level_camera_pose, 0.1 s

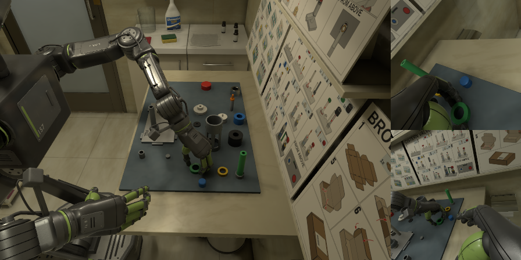R -176 494 340, 1 57 82, 100 1 -2, 96, tips 15 -12 123, 21 106 124, 4 106 125, -13 107 122, -28 104 102. L -1 647 540, -1 100 1, -84 -1 54, 35, tips 15 -19 124, 24 -69 126, 6 -68 125, -10 -40 66, -22 -39 60. Base. Camera 674, 0 67 74, 100 0 0
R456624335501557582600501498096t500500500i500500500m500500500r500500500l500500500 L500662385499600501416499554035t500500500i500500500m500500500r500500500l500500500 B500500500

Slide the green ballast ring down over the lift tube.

L500662385499600501416499554018t501486498i499506499m500503499r500500497l501500498
